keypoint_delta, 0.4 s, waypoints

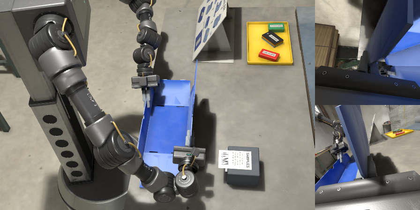R -1 1146 864, 11 0 99, 99 10 -11, 2. L -172 1201 1071, 0 65 -76, 99 -13 -11, 3. Base. Camera 1259, -8 75 66, 99 11 0

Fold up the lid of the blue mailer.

R478505503502501499493493501 L527505496465502503474493501 B500500500
